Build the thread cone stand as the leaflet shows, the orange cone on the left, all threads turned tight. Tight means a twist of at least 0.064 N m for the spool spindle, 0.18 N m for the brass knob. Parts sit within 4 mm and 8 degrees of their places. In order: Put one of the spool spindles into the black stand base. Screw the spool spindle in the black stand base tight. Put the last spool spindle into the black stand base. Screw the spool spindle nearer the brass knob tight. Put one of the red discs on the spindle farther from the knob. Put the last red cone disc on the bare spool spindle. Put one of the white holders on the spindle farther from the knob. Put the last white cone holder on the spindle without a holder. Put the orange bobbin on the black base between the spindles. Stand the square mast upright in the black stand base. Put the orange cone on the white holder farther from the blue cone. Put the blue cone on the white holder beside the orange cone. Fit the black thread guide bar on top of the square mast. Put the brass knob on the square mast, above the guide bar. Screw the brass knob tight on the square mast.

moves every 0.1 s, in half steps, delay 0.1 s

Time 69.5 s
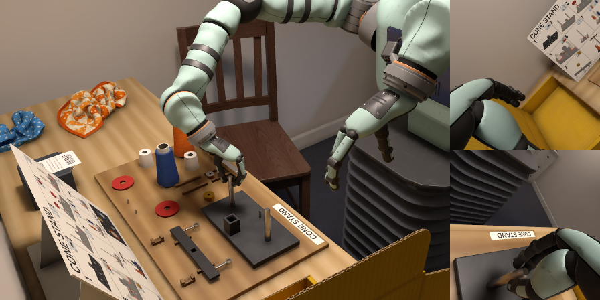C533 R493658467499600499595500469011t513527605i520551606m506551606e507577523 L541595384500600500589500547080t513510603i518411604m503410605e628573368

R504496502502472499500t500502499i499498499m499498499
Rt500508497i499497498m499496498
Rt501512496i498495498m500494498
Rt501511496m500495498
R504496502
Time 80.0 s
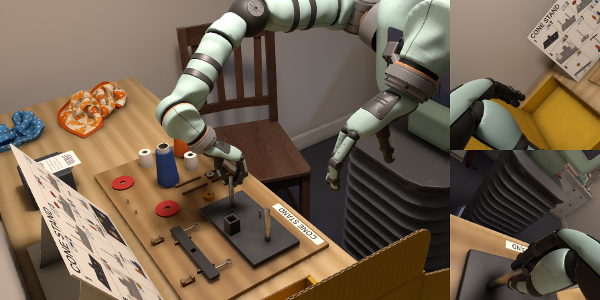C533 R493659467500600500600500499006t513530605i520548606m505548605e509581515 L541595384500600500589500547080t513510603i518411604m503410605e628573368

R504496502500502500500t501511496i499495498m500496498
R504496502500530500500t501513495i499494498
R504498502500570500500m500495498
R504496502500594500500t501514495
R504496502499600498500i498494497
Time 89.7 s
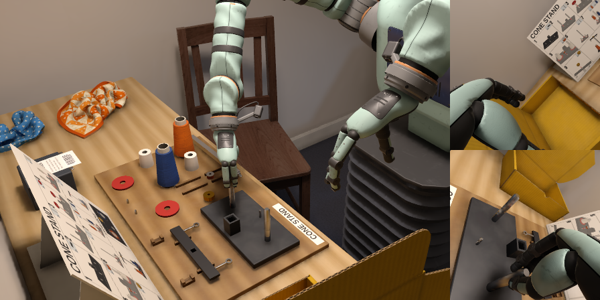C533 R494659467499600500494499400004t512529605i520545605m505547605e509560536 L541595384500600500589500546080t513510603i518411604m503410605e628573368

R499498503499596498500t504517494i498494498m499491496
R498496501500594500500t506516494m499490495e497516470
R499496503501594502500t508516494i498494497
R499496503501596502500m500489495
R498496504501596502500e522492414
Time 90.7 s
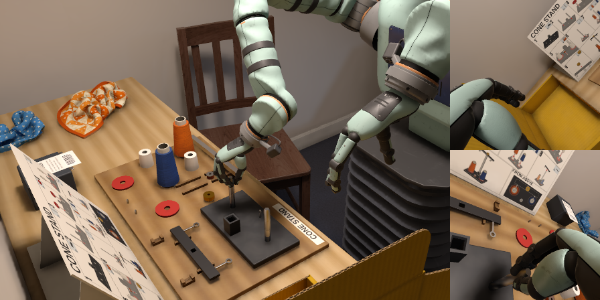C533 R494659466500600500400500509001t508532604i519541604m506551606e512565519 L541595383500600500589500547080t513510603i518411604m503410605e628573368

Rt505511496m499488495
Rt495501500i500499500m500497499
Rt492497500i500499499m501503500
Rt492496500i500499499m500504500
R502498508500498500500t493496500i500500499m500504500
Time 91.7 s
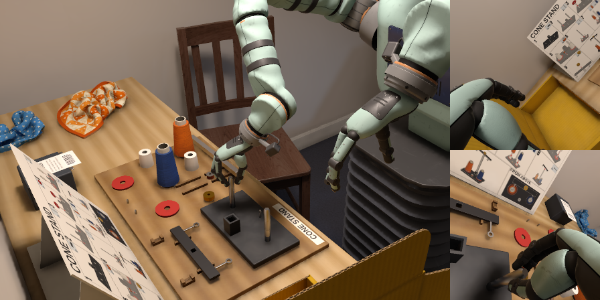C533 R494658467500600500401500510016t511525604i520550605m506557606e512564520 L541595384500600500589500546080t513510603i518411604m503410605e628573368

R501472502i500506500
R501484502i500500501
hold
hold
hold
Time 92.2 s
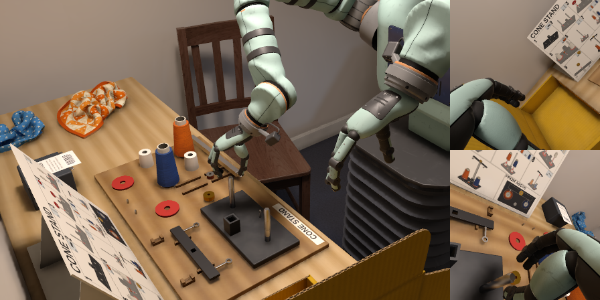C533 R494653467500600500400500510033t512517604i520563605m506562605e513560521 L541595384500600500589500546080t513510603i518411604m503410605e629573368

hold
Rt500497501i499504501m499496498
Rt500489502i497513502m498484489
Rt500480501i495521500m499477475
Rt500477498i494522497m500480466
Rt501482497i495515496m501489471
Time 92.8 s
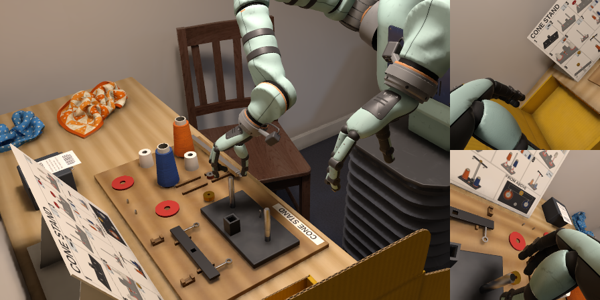C533 R494653467500600500400500510041t512507606i518574607m504547594e513560521 L541595384500600500589500547080t513510603i518411604m503410605e629573368

hold
Ri499503499m500498493
Rm500500495
hold
hold
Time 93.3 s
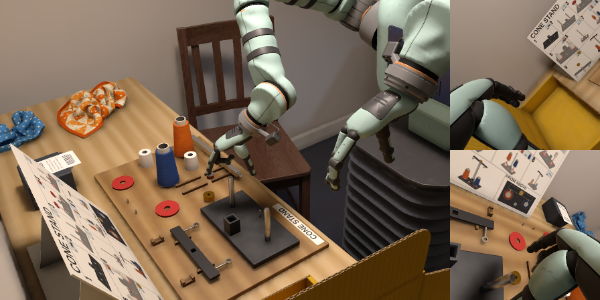C533 R494653467500600500400500510060t513490603i513589604m505536565e513560521 L541595384500600500589500547080t513510603i518411604m503410605e629573368

hold
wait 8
R480508521494498501500t500506501i500495501
R457520541485498502500t500506502i500493502
R437530552480498502500t500511503i500489503m500500499
R425536550476498502500t500504501i500496501m501500500e465558589 Le496502500
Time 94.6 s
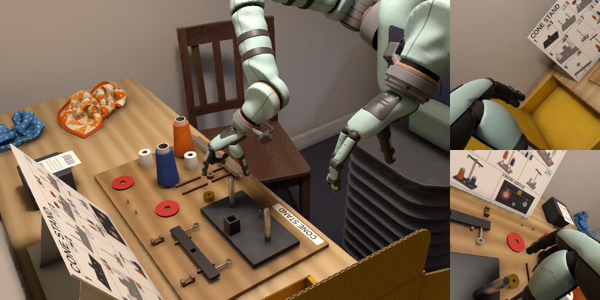C533 R489655470499600495400500509055t513493604i513585605m505537562e510562527 L542595384500600500589500546080t513510603i518411604m503410605e628573368

R416538530474498503500t500507501i500493501m500500499e471568574
R410538508474498503500t500511501i500489501m500500497
R410538487476498502500t500515501i500485501
R417536476476498502500t500495499i500505499m500500501
R432528477479498503500t500494499i500506499
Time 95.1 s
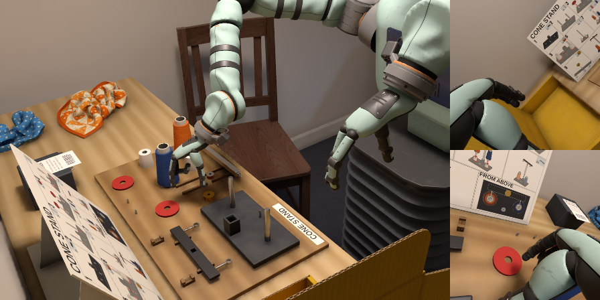C533 R465666475499596473400501507035t513506606i513571607m505537560e503579543 L541595384500600500588500547080t513510603i518411604m503410605e628573368

R450520485486500503500t500499499i500501499m500500501
R474508492492500502500t500496499i500504499m500500501
Rt500504500i500496500m500500499
R502496499t500494499i500507499m500500501
hold
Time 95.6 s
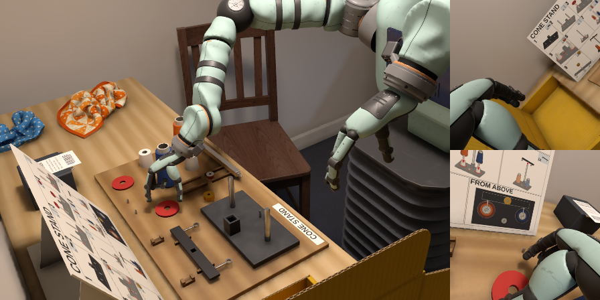C533 R454671471498593463400500506041t513502605i513576606m505537561e502587542 L541595384500600500589500547080t513510603i518411604m503410605e629573368

hold
hold
R504510507498504501500t500501500i500498500e501506495
R508522514498506501500t500509501i500490501m500500499
R507524512500504500500t500502500i500497500m500499500
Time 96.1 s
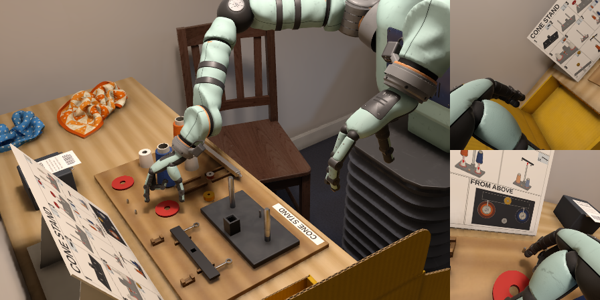C533 R454672471497593462400500507047t513498605i513580605m505537562e502588541 L541595384500600500589500547080t513510603i518411604m503410605e629573368

R503524505t500510500i500491500m500500499
R501522502t500497499i500505499m500500501
R501518502
R501510502
Rt499495500
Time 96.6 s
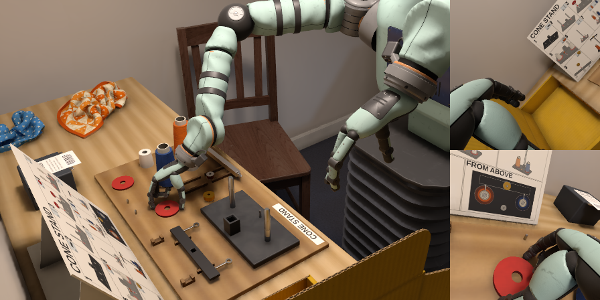C533 R454679472496593462400500509040t514504605i513576605m505537562e502593541 L541595384500600500589500546080t513510603i518411604m503410605e629573368

Rt498504500i499494500
hold
Ri500493500
hold
Ri500493501
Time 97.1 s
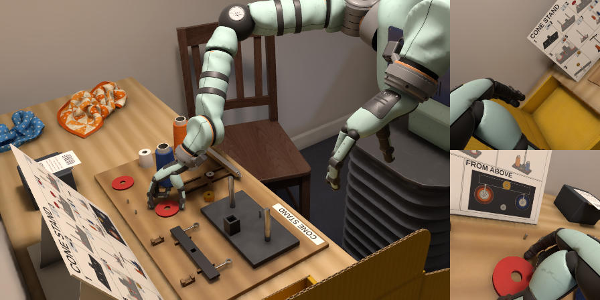C533 R454679472497593462400500509040t514505605i512577605m505537563e502593541 L541595384500600500589500546080t513510603i518411604m503410605e628573368

Rt499504500i500493501
hold
Ri500495500
Ri500496500
Rt499500500
Ri500495500
hold
hold
Ri500495500
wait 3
Ri500494500
Rt499505500i500495500
Rt499513500i501487500m500500498
Rt500522498i502478498m500500497
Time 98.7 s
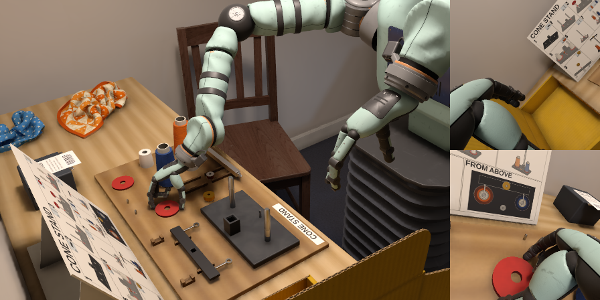C533 R454679472496593462400500509039t514504604i513573605m505537563e502593541 L541595384500600500589500547080t513510603i518411604m503410605e628573368

Rt500524498i502476497
R503506501t500520498i501480497m500500497
Rt499513499i500487499m500500497
Rt499511498i500488498
Rt498512498i500487498m500500497
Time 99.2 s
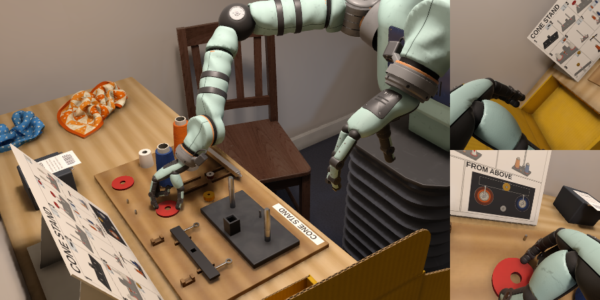C533 R455678472496592462400500509026t515512605i514565605m505537559e502593541 L542595384500600500589500547080t513510603i518411604m503410605e628573368

Rt499513498i501486498
R503508501t499515498i501485497
R503504501t499516498i501483497m500500499
R503498501t499517497m500501499
R503492501t499518497i501481496m500501498
R503474501t499519496i501480496
R501450502500496500500t500517497i501482496
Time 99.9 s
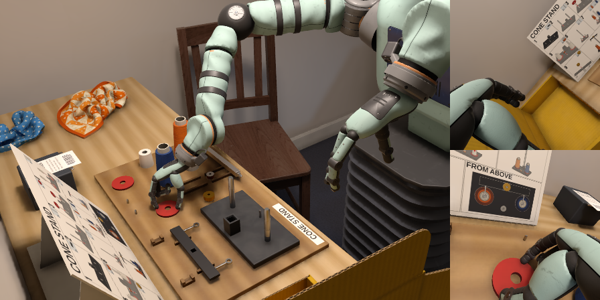C533 R455678472497593462400500509026t514513605i514565605m505538555e502592541 L541595384500600500589500547080t513510603i518411604m503410605e628573368

R514436497500490500500t500510498i500489498m500500499e502452508
R534428483500482500500t500508499i500491499e505444509
R556434468500472500500t500509499i501490499e506452506
R575454455500464500500t500512498i501488498e505466497
R587466446500460500500t500514498i501486497
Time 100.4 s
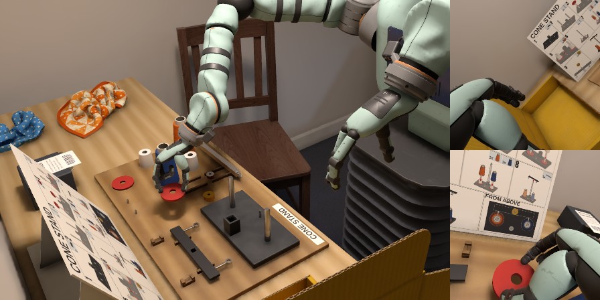C533 R460664469500593462400500499026t513512605i513565605m505538553e503580544 L541595384500600500589500547080t513510603i518411604m503410605e629573368

R588470445500460500500t500516497i501484496
R589470447500460500500t501519497i502482496
R591470446499458498500t501521496i502480495e507474468
R591470446499458498500
R590470444500460500500
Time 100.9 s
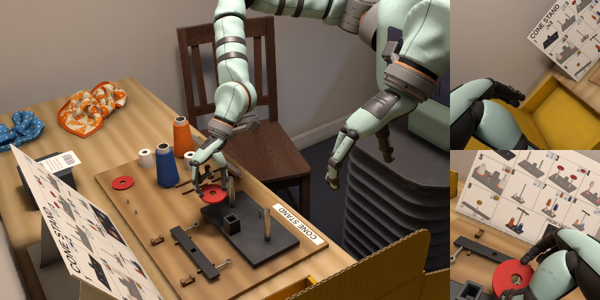C533 R486654453515593466409499458026t513512605i513565605m505538553e504573540 L541595384500600500589500547080t513510603i518411604m503410605e629573368

R587470446500462500500
R581472452499464498500
R564484463499470498500
R542502476500478500500
R521510488500488500500t501518497i502483497
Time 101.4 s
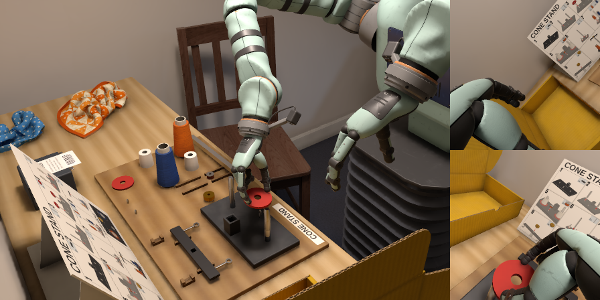C533 R507648440525593472427499432026t513512605i513565605m505538553e508567530 L541595384500600500589500547080t513510603i518411604m503410605e628573368

Rt500511498i501489498m500500499
Rt500508499i501492499
R500498504499500498500
hold
R502498503500500500500
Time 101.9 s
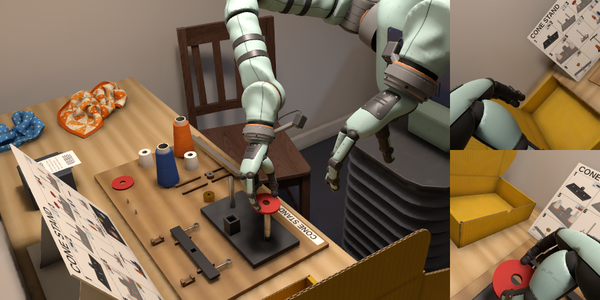C533 R511649437527593474433499426027t513512605i513565605m505538552e508568528 L541595384500600500589500547080t513510603i518411604m503410605e628573368

hold
R502500503
R502512503
R503526505
R502536503e493532492
R502544503
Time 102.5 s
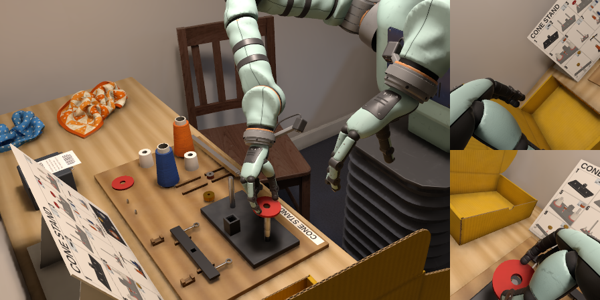C533 R512653438528593475433500426027t513512605i513565605m505538552e507572528 L541595384500600500589500547080t513510603i518411604m503410605e629573368

R501552502
R501556502
R502554503
R502548503
R501538502
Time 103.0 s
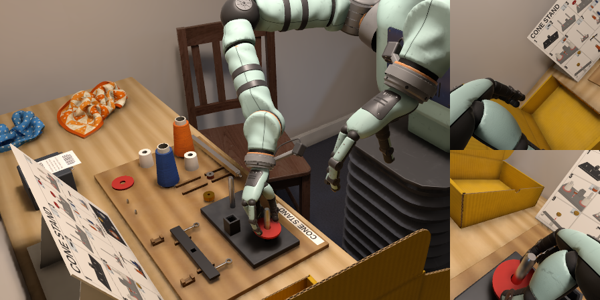C533 R512668438528593475433500426027t513512605i513565605m505538552e505585527 L541595384500600500589500547080t513510603i518411604m503410605e629573368

R501526502
R501510502
R502500503
Rt501511498i501489498
Rt501513498i501487498
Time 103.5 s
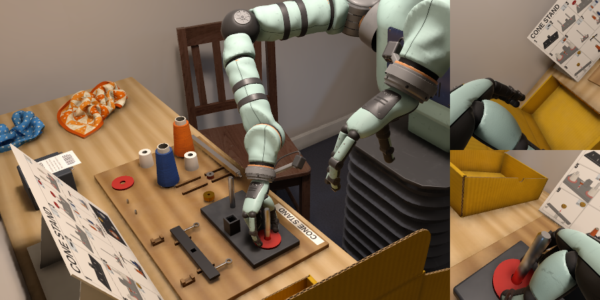C533 R511674438528593474433500426027t513512605i513565605m505538552e504592527 L541595384500600500589500547080t513510603i518411604m503410605e629573368

Rt500514498i501486498m500500501
Rt500508499i500492499m500500503
Rt500498500i500503500m500498506
Rt499491500i499511500m500499506
Rt499489500i499513500m500500505
Rt499488500i499513500m500500505
Rt499491499i500505499m500500504
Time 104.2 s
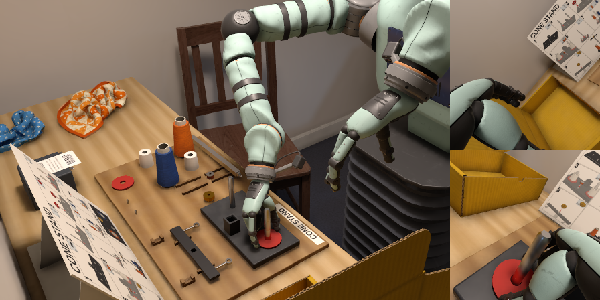C533 R512674438528593474433500426039t513505605i512575606m505537559e504592527 L541595384500600500589500547080t513510603i518411604m503410605e628573368

Rt500497500i501500500
R501492502t500501500
R501468502i500499500
R502442503e504444495
R502420503
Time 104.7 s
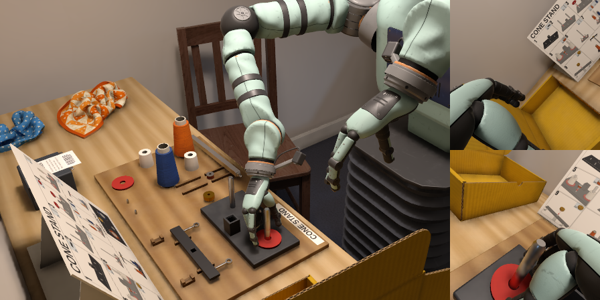C533 R511670438528593474433500426043t512501604i513577605m505536562e504590527 L541595384500600500589500547080t513510603i518411604m503410605e629573368

R501410502
R504422502
R502442503
R501468502
hold
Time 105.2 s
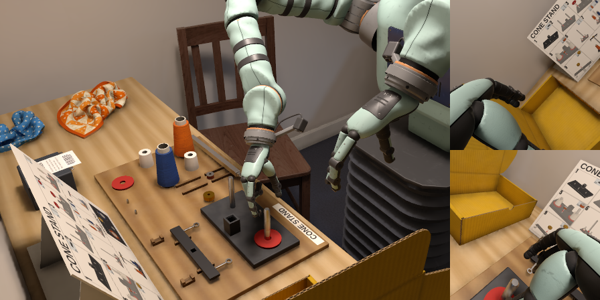C533 R512651438527593474433499426043t512501604i513577605m505536562e507571528 L541595384500600500589500547080t513510603i518411604m503410605e629573368

hold
hold
hold
hold
R473500513500506500500t500496500i500504500
R442504524500514500500
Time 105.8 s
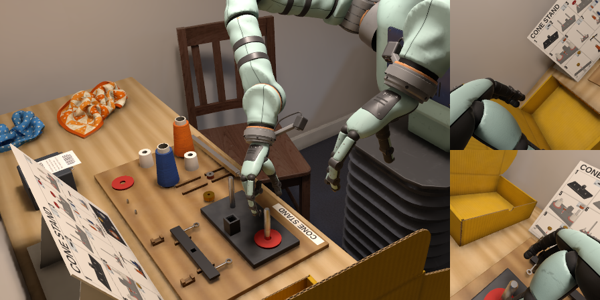C533 R511651438527593474432500426043t512501604i513577605m505536562e507570528 L541595384500600500589500547080t513510603i518411604m503410605e629573368

R424506532500520500500t500497500e495504519
R412508536500522500500e496504516
R406510537500524500500e496506514
R406508537498524501500e496508509
R408506536499524503500e497510502
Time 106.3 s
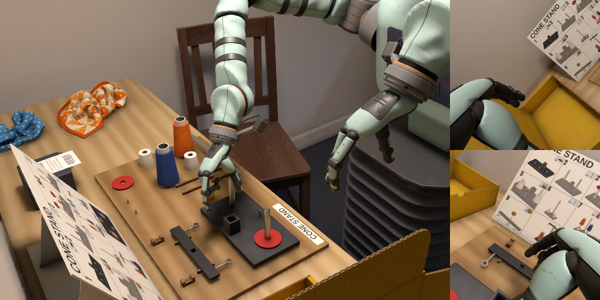C533 R487653446523592469419500441048t512498604i513581605m505536562e506571533 L541595384500600500589500547080t513510603i518411604m503410605e629573368

R408510536501524502500
R407508539501524502500
R410510544500526500500
R416510550498526501500e490532519
R421510559499524503500e484550541
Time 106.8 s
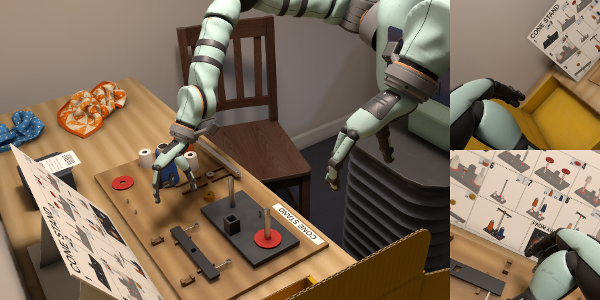C533 R461657456515592465408500461048t512498604i513581605m505536562e505572533 L541595384500600500589500546080t513510603i518411604m503410605e629573368

R425510570501524502500e489542541
R431510576500524500500
R435510576500524500500
R437510575501524502500
R435510576501524502500
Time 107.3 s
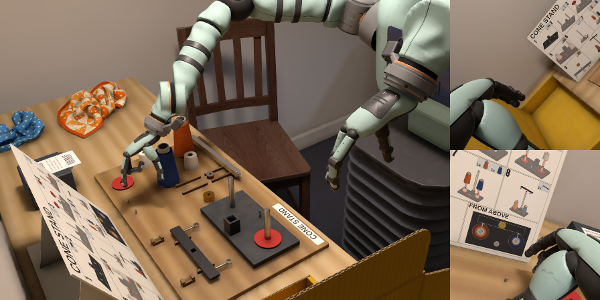C533 R441661476507593463401500483048t512498604i513581605m505536562e503581543 L541595384500600500589500547080t513510603i518411604m503410605e629573368

R437512575500524500500
R438520572498526501500
R442528568499524503500
R458534552501520502500
R477536532501514502500
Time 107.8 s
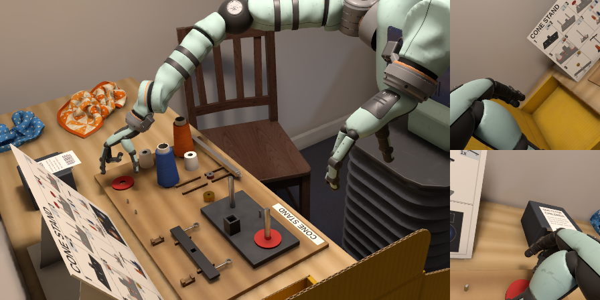C533 R423667495498592462400500506048t512498604i513581605m505536562e502591547 L541595384500600500589500547080t513510603i518411604m503410605e629573368

R492520514501508502500
R500504504
hold
hold
hold
hold
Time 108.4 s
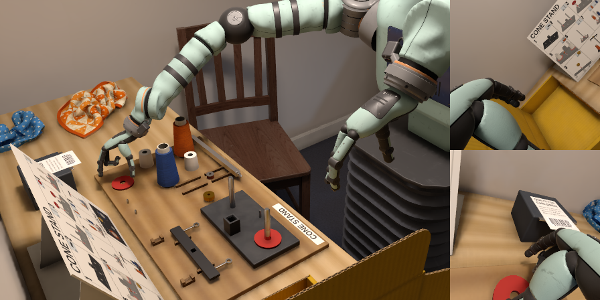C533 R420672498496593463401500511048t512498604i513581605m505536562e502596546 L541595384500600500589500547080t513510603i518411604m503410605e629573368

R504496500
Re500500491
R504494500
hold
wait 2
R512508514500504500500t500503500i500497500
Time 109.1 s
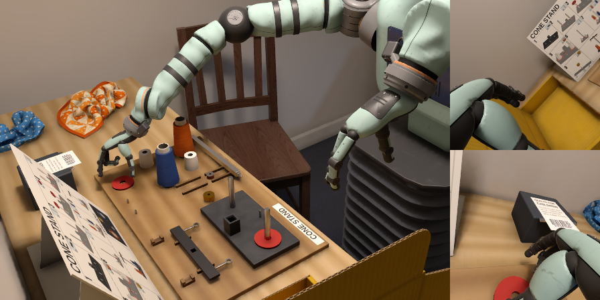C533 R420671497496593463401500511048t512498604i513581605m505536562e502595545 L541595384500600500589500547080t513510603i518411604m503410605e629573368

R520520523499506498500t501510501i501490501m500500498
R517524518t500504501i500497501m500500499e500512509
R511524507500502500500t500499500i500501500m500500501e501524502
R506524503m500500501
R504520500
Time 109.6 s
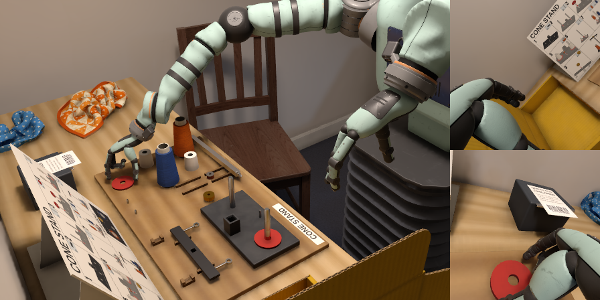C533 R423677501495593463401500514041t513503605i513576606m505536562e502597546 L541595384500600500589500547080t513510603i518411604m503410605e629573368

R505510501
Rt500502500i500499500
Rt499504500i499496500
Ri500496500
Rt499504500
Ri500495500
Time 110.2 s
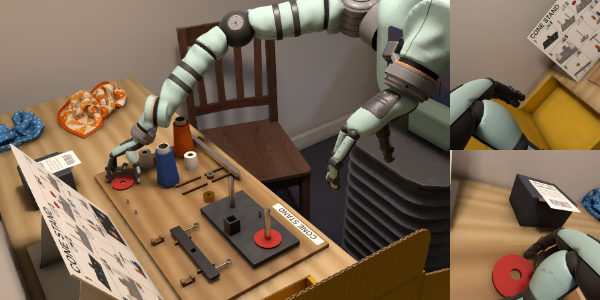C533 R423679501495593462401500514043t514502604i513578605m505537562e502599546 L541595384500600500589500546080t513510603i518411604m503410605e628573368

Ri500495500
Ri500494500
Rt499500500i500494500
Ri500494500
Ri499493500
hold
hold
R504504500i500493500
hold
hold
Ri500493500
hold
hold
Rt499501500
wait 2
Rt499506501
Rt500515501i501486500m500500498
Rt500524499i501478497m500500497
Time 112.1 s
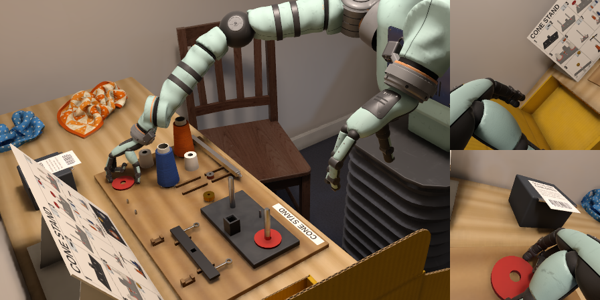C533 R423679501494593463401500514042t513500604i513572605m505537562e502599546 L541595384500600500589500547080t513510603i518411604m503410605e628573368

Rt501525498i502477496
Rt500521498i501483497m500500497
Rt500515499i501489499m500500497
Rt498512499i500490499
Rt498514498i501489498m500500497
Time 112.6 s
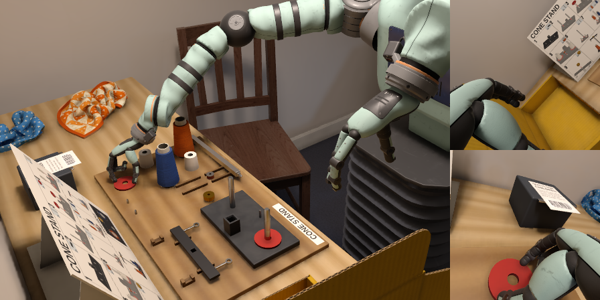C533 R423678501495592462401500514028t516509605i514562605m505537558e502599546 L542595384500600500589500546080t513510603i518411604m503410605e628573368

Rt498515498i501488497
R503506501t498516498i501487497m500500498
R503502501t499517498i501486497m500501498
R503496501t499518497i501485496
R503486501t499520497i501484496
R503468498
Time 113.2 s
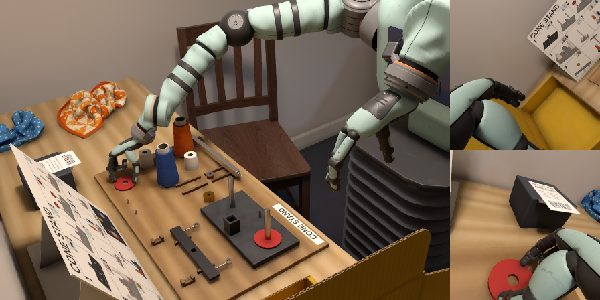C533 R423678501495593463401500514028t515509605i513562605m505537554e502598546 L541595384500600500589500547080t513510603i518411604m503410605e628573368

R507450489500498500500t499513499i501489498m500500499
R511440466500494500500t499507499i501495499
R517442444500492500500
R537452435500490500500m500500499
R558460439500490500500t500506500
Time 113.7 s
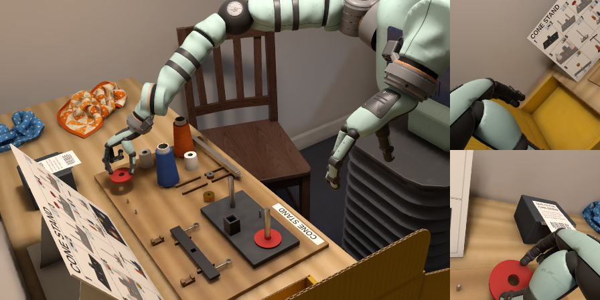C533 R424667494496593463401500511028t513510604i513563605m505538553e502590546 L541595384500600500589500547080t513510603i518411604m503410605e629573368

R577468454500492500500t500507500i500493499e505446501
R590474467500492500500t500510500i501491499
R595474473500490500500t500512499i501488498
R595474473499490498500t501514498i502486497
R595476473499490498500t501517497i502484496
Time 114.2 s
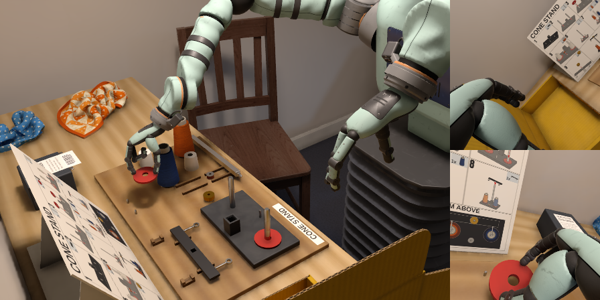C533 R445658481498593463400499502027t513510605i513563605m505538552e504577549 L541595384500600500589500547080t513510603i518411604m503410605e629573368

R595478473501490497500t501519497i502482496
R596476471501490497500i501482495
R594476471501490497500e503478494
R594476471500490500500e505478485
R593476472500492500500e504480484
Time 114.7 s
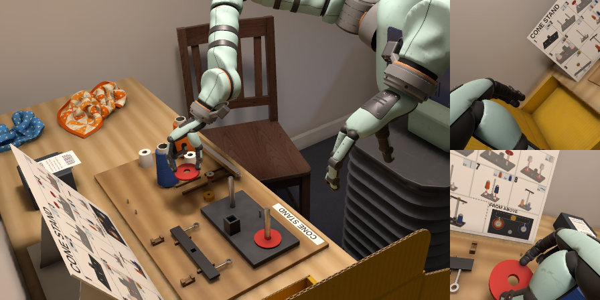C533 R470652473502593462400499493027t513510605i513563605m505538552e505571553 L541595384500600500589500547080t513510603i518411604m503410605e629573368

R585478475501492497500e503484482
R573484479501492497500e502488480
R549498486500494500500e499498482
R528510493500496500500t500512499i501488498
R513510499t500506499i501494499
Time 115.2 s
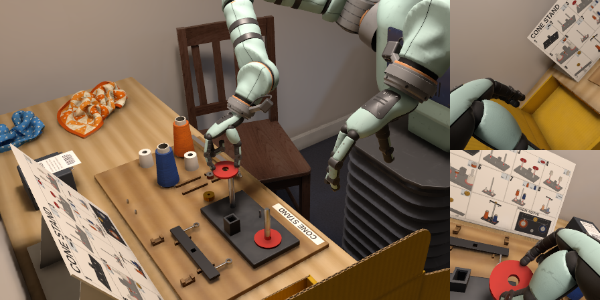C533 R491648466504593463401499486027t513510605i513563605m505538552e506567548 L541595384500600500589500547080t513510603i518411604m503410605e628573368

hold
hold
hold
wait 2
R499498503
hold
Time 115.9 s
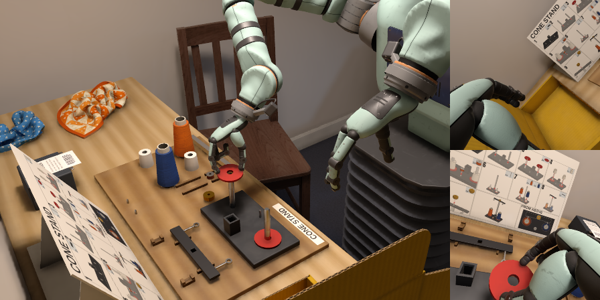C533 R492649466505593463401500485028t513510604i513562605m505538552e506568547 L541595384500600500589500547080t513510603i518411604m503410605e629573368

hold
R502498503
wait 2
R503512505
R503526510
R502536508
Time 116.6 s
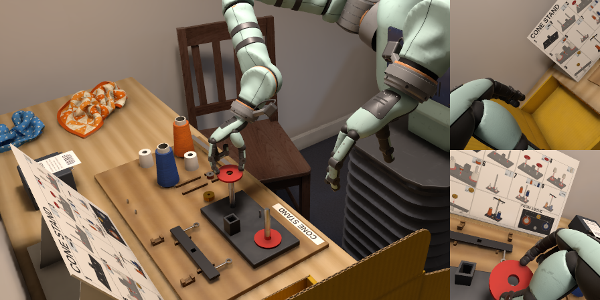C533 R492651466505593463401500485028t513510604i513562605m505538552e505569548 L541595384500600500589500547080t513510603i518411604m503410605e629573368

R502544503
R502550503e488558500
R501556502
R501556502t500507500i500493499e492560498
R502550503t500506500i500494499e495560503
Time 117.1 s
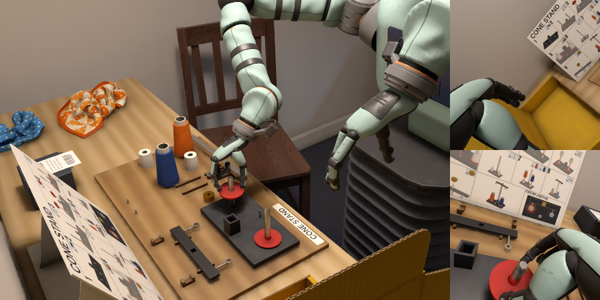C533 R493664467505593463401500485028t513510604i513562605m505538552e503582547 L541595384500600500589500547080t513510603i518411604m503410605e629573368

R502538503e498550504
R501524502e499534503
R501512502e500524504
Re500508500
Rt500508500i500493499
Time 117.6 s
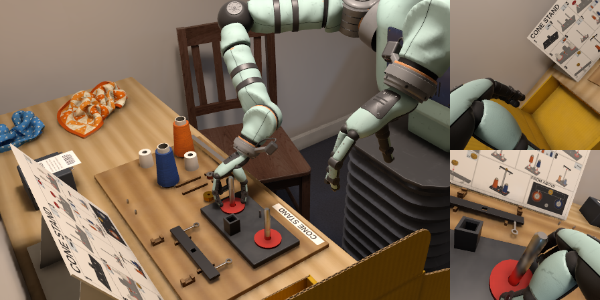C533 R493674467505593463401500485028t513510605i513562605m505538552e502593548 L541595384500600500589500547080t513510603i518411604m503410605e629573368

Rt500510499i501491498
Rt500511499i501490498
Rt500507499i501496499m500500502
Rt500499500i500506501m500500505
Rt500493500i500514501m500499509
Rt499491500i499515500
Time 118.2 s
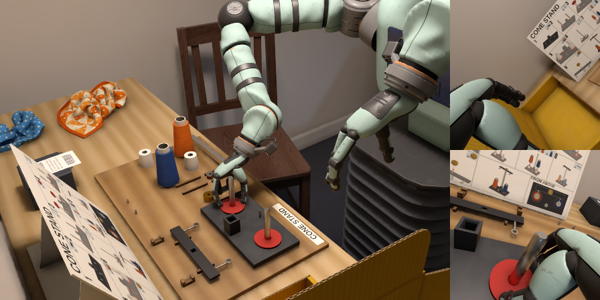C533 R492674467505593463401500485028t513510605i513563605m505537554e502593548 L541595384500600500589500547080t513510603i518411604m503410605e628573368

Rt499490499i499512499m500499505
Rt499492499i500504499m500500502
Rm500500501
R503492501t499499500i500499500
R503468501t500502500
